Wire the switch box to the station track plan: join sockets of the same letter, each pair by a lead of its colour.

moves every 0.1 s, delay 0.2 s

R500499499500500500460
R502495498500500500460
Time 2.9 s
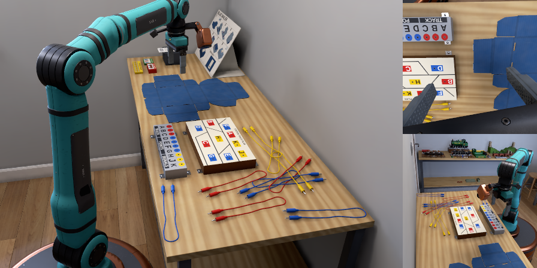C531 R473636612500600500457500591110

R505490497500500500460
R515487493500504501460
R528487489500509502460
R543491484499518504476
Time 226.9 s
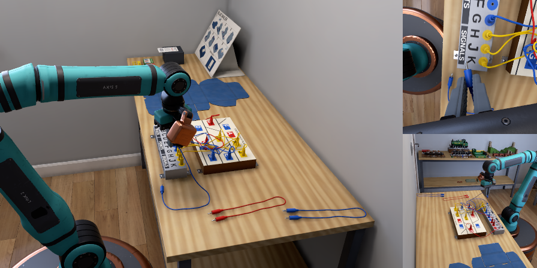C531 R474666519498600503582500557011

R498494543484471481500
R498497544485470479500
R498500544487469478500
R498503544489468476500
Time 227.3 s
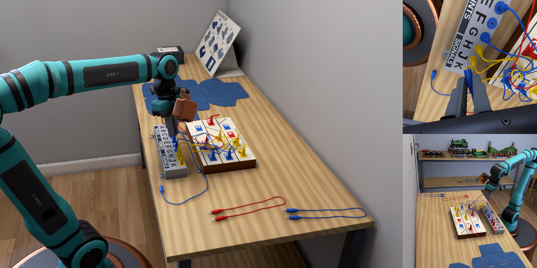C531 R474664532517598487562500579011

R499507541491468475500
R500512537493470476500
R502522530495473478500
R503529522497478482500
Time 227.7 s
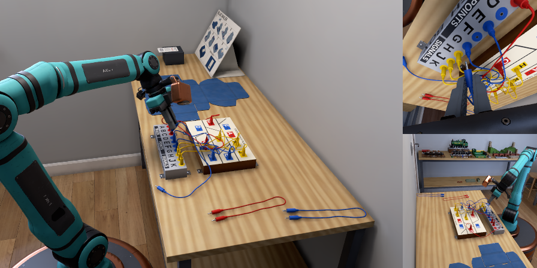C531 R474665544542589484536500593011

R504532511499485488500
R504530502
R503522498
R502514497
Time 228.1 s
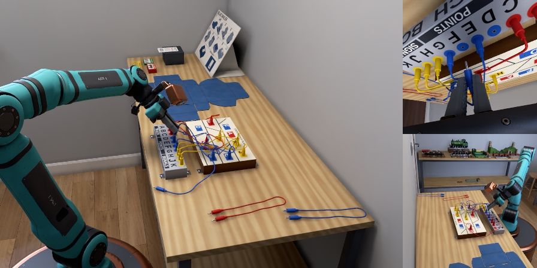C531 R475674552563577493510501599011

hold
hold
hold
hold
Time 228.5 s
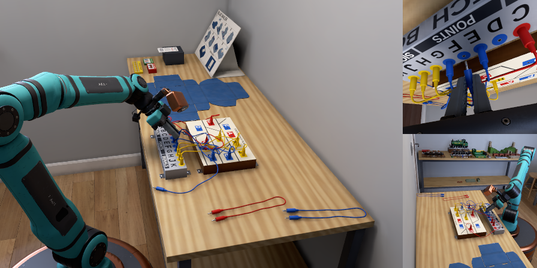C531 R476679552564576495508500600011

R499504498
R500508497
R501510497
R503508498
R503505499
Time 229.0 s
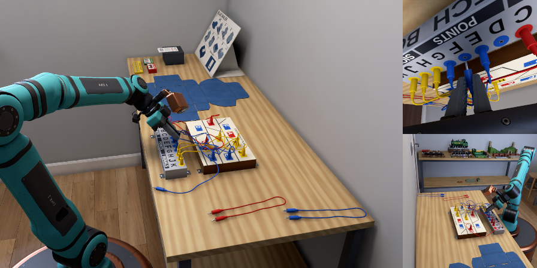C531 R476680551564576494508500600011

R502504499
R500503499
R499504499
R497504499
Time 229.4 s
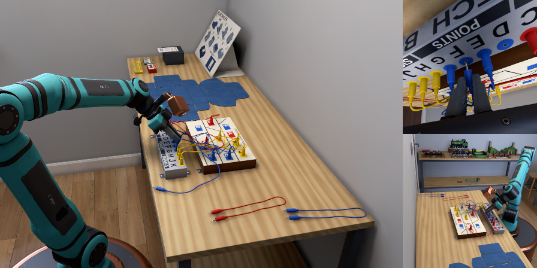C531 R477682551564577495509500600011

R494503499
R493503500
R492503500
R492503500
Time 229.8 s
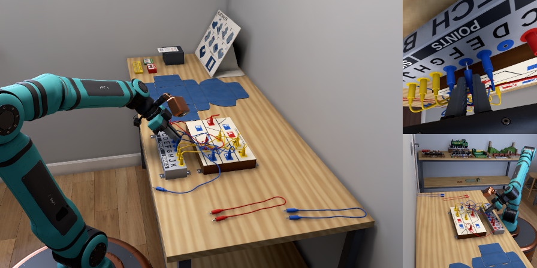C531 R477683551565576495508500600011

R492503499
R492503499
R493503499
R495504499
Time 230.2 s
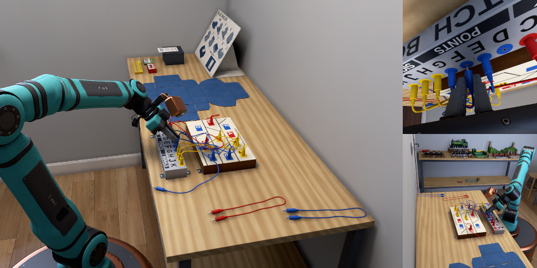C531 R475683551565576495509500600012

R496504499
R498506500
R498508500
R499512499
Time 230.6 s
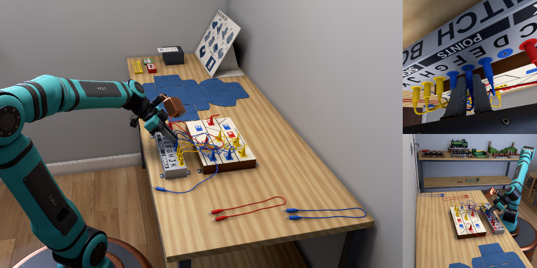C531 R474684551565576495508500600011

R500514499
R500514499
R500512499
hold
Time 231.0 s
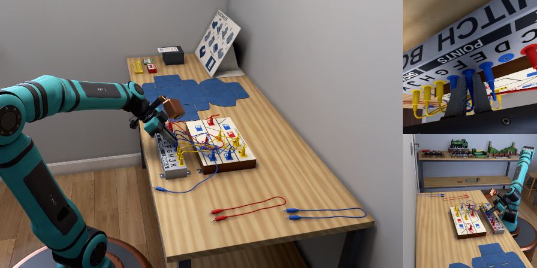C531 R473686552565576495508500600011

hold
hold
R501506499
R501501499499500503510
R501500499499500503507
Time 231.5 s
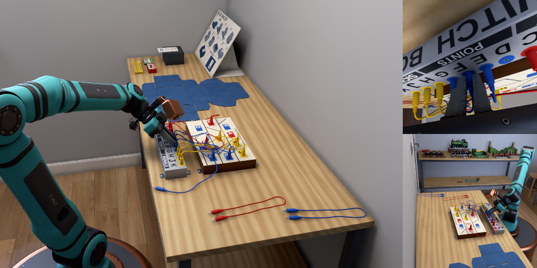C531 R473686552566575495508500600011

R501499499500500502500
R499497499
R498497499
R494493500
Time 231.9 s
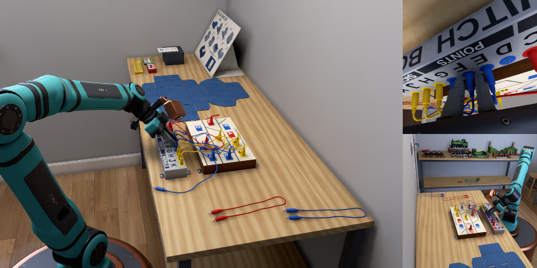C531 R474687551564576494508500600018

R489487500
R483478501
R479470500
R480463495
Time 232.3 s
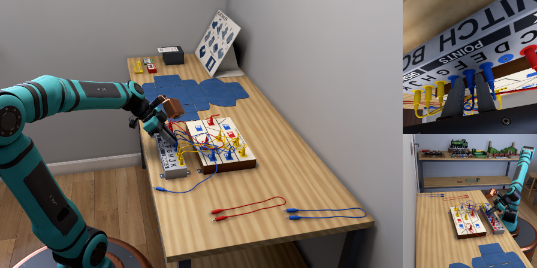C531 R472684552564576495508500600018

R484459487500501502504
R491462473501502510500
R497469461501504517500
R502480454502505523500
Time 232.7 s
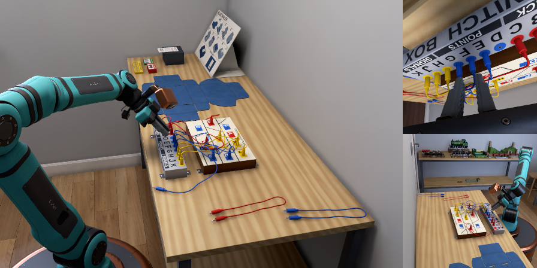C531 R467675551564577495508500600018

R504488454502506525500
R505493457503506525500
R506497459503506524500
R506500461504506524500
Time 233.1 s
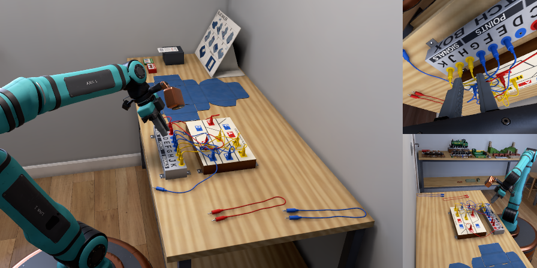C531 R467668538547588494513500599022

R506502461504505524500
R507504461505505524500
R507506461505505524500
R507507461505506524500
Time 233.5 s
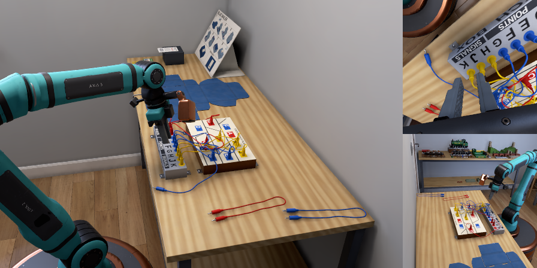C531 R469668524518598496520500598022

R507509461505506525500
R507512459506506526500
R507515459506506528500
R506519460507506527500
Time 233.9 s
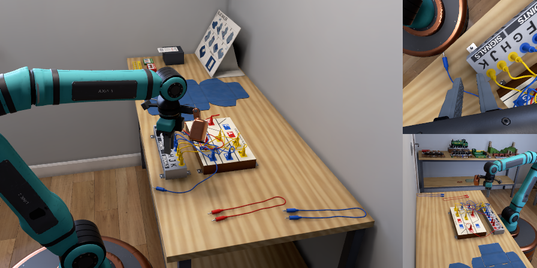C531 R471670512492600503526499597022

R505523463506506525500
R501525471505505520500
R498524480503503514500
R496518488
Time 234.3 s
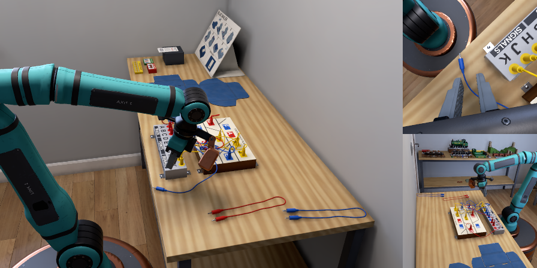C531 R472675502468594511531499595022

R496512494
hold
hold
hold
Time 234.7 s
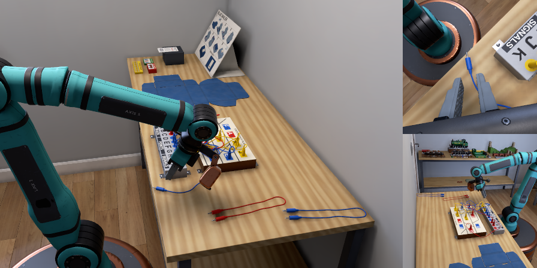C531 R472682496457589515534500594022

hold
R496507501
R492515502
R488525503
R485531504501499500500
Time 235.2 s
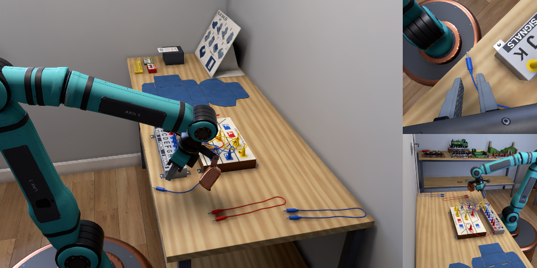C531 R472683496457589515534500594022

R484532504
R484530504
R487523503500500499500
R491517503
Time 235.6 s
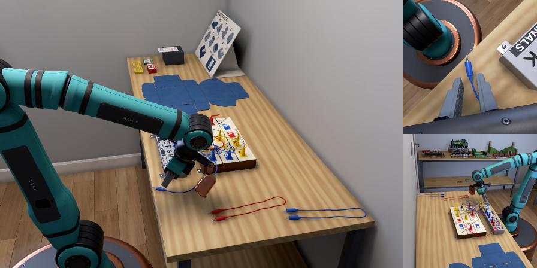C531 R468691498457589515533500594022

hold
R497504501
hold
R499500500500500500478
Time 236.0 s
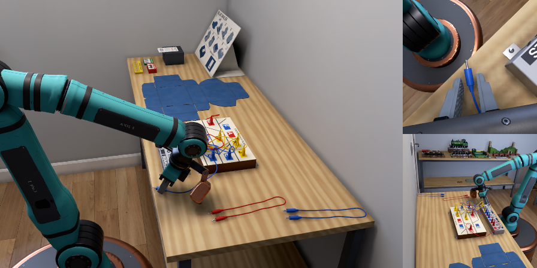C531 R465698499457589515533500594022

hold
R499500500
hold
hold
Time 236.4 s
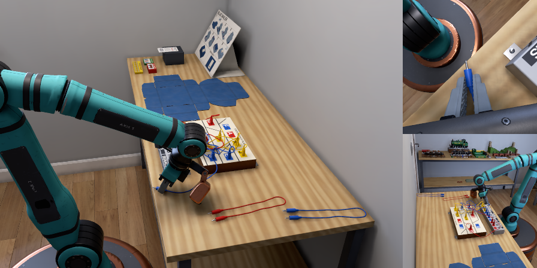C531 R465698499457589515533500594011

hold
R500492500
R501483502
R503467505
R506453509
R509439515
R512429522
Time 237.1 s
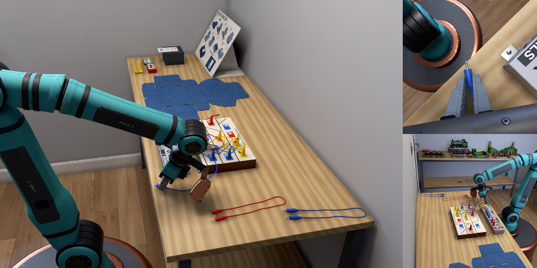C531 R465694499458589515533500594011

R515424528
R517423534500500500500
R519425540500501499500
R520428546499501496500
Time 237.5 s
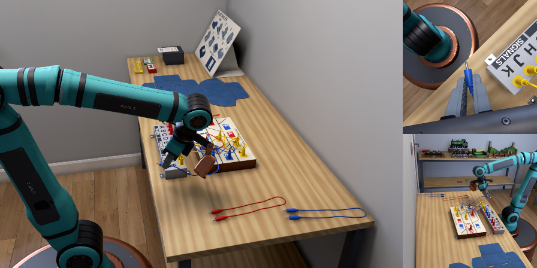C531 R469675505458590515533500594011

R522434553498502492500
R524441558496503487500
R527451564494505482500
R531461567492506478500
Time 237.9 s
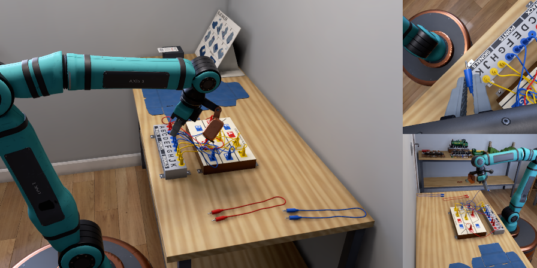C531 R475652518461591513534500594011

R535473569491507474500
R540485568490507472500
R543496566489507470500
R547504563488508470500
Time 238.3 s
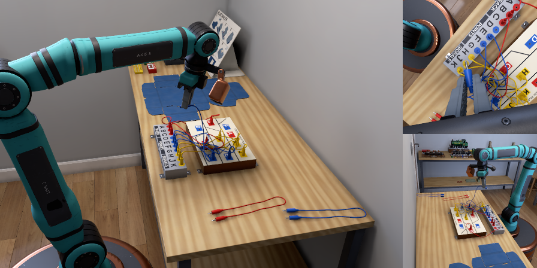C531 R485639537482598506539502592011

R549512561487508469500
R550518559486507470500
R550524558486507471500
R549528558486506472500
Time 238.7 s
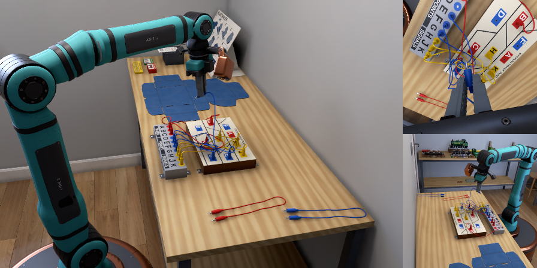C531 R499639556512599492547501588011

R545533559486506474500
R540538558487505477500
R532546548490504481500
R524552534492503486500
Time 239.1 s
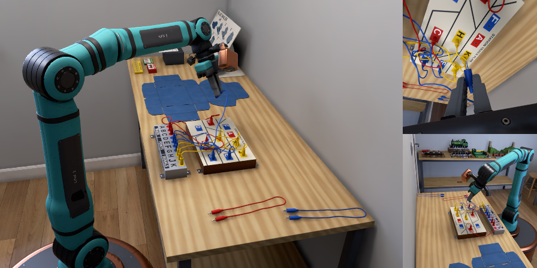C531 R513646571535591477553501585011

R515556516495502491500
R509556502497501495500
R504549494
R502540491
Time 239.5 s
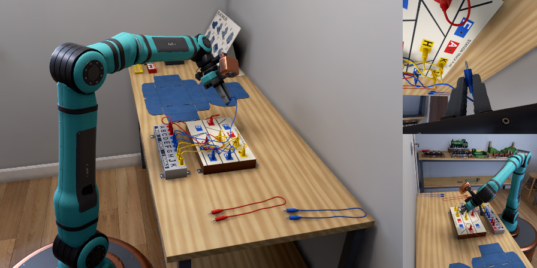C531 R524663586551578464557500582011

R500527492
R500516494
R500507496
hold
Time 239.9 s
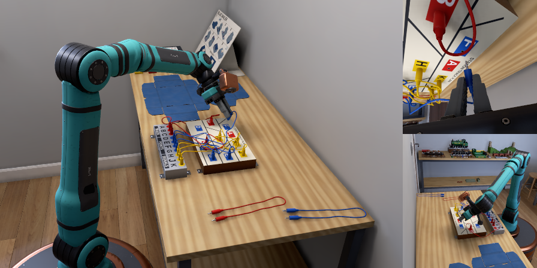C531 R525677585553577463557500582011

hold
hold
hold
R499503498
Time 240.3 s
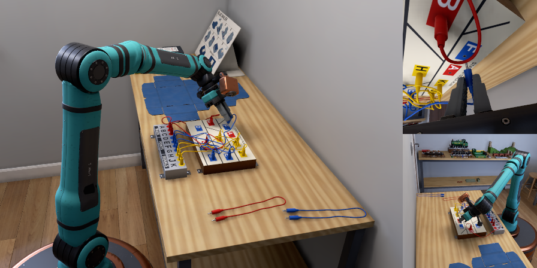C531 R525679584553577463557500582011

R499508498
R501509497
R503508496
R504505495
R504504495
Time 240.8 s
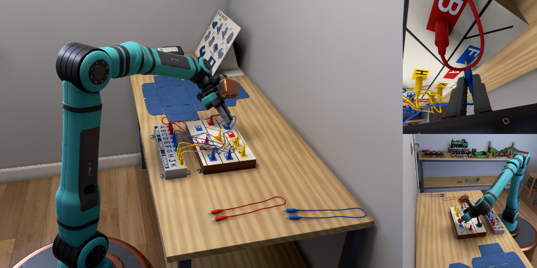C531 R525681584553577463557500582011

R503504497
R502505497500500499500
R499504499
R496503501
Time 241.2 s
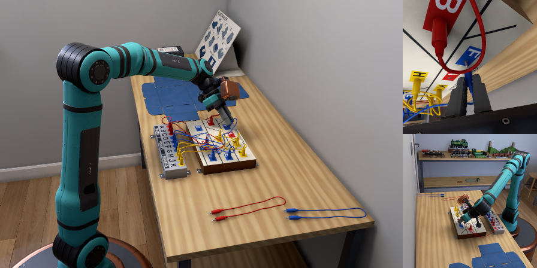C531 R526683583553577463557500582011

R494502503
R492502504
R491502504
R491502504
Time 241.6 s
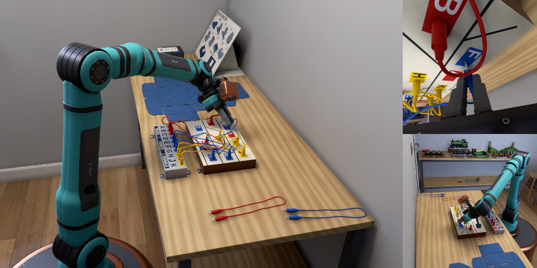C531 R526683583554575463557499582011

R492503504
R493503503
hold
R497504500
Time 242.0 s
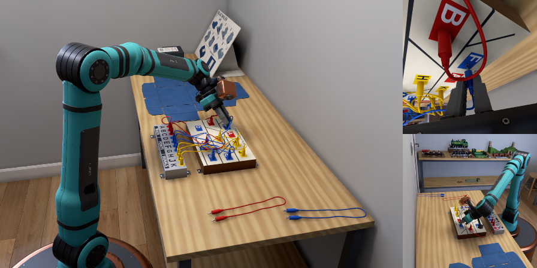C531 R524683585554576463557500582012

R498506500
R499508500
R499511500
R500514499
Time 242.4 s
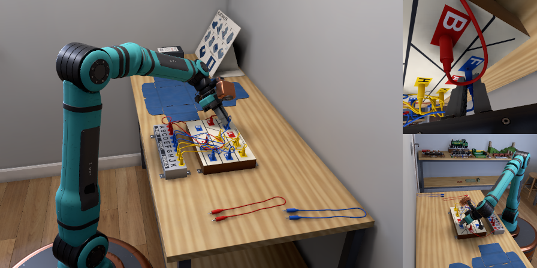C531 R523684585554576463557499582011

R500515499
R500514499
R500511499
hold
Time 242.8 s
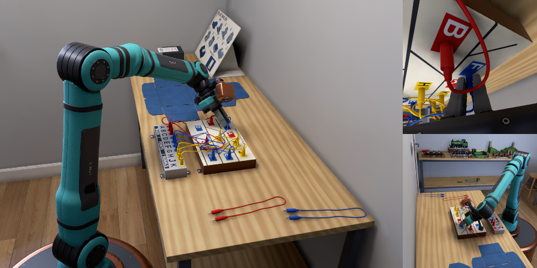C531 R523686585554575463557499582011

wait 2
R501505498
R501500498501500502510
R501499498501500502507
hold
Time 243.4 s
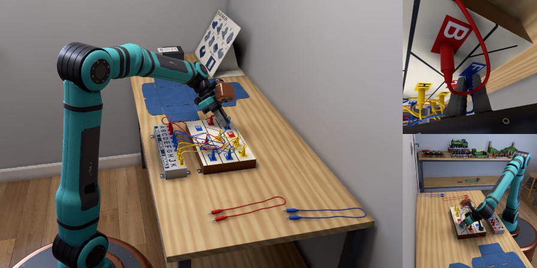C531 R523686585555575463557499582011

hold
R498495499
R495492502
R491486505
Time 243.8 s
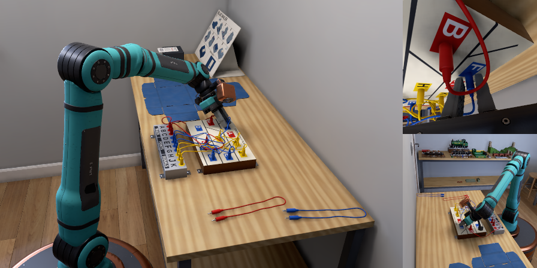C531 R523686585553576463557500582018

R486477508
R483470508
R483464501
R486461488501499501504
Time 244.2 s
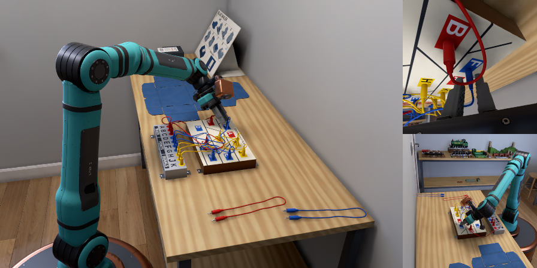C531 R521683587553576463557500582018

R491464466503496505500
R494470446506491510500
R498478430508486515500
R499485422510483518500
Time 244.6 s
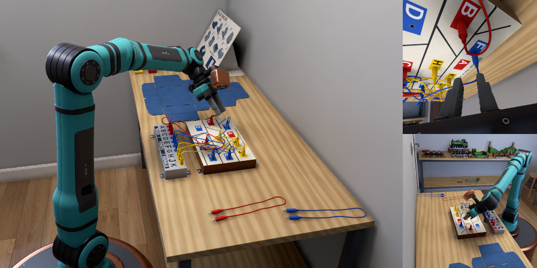C531 R517671583552578465555500583022

R501492418510481520500
R502495417509480522500
R503498417508479523500
R503500418507478523500
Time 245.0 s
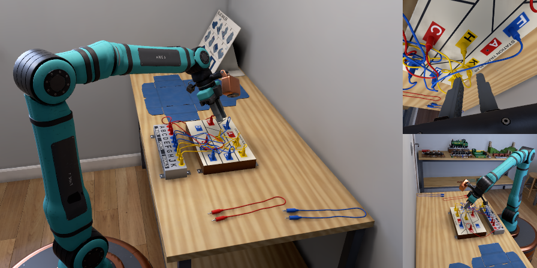C531 R516667559540590482540500592022

R503502418506478524500
R502504418504478524500
R502505419502478525500
R502507419501478526500
